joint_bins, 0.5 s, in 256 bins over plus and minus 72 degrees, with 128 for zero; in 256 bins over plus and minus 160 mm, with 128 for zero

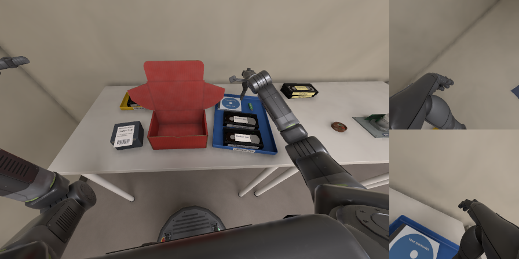R joints 48 36 -27 81 13 -60 41, 678 -377 137, 40 -10 -91, 85 -32 41, 96, tips 15 -33 110, 21 124 112, 4 126 112, -13 125 109, -28 118 92. L joints 37 20 27 135 23 -85 84, 466 377 424, 89 -45 -1, -45 -89 -5, 96, tips 15 12 123, 21 -106 124, 4 -106 125, -13 -107 122, -28 -104 102. Torso joints 315. Base. Head -9 49. Camera 81 -12 551, 62 -10 -78, -15 -99 0

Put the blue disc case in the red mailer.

142 112 122 94 140 117 115 255 128 132 131 128 125 130 128 125 131 128 127 129 128 128 128 128 128 128 128 128 128 128 255 128 128 128 128 128 128 128 128 128 128 128 128 128 128 128 128 128 128 128 128 128
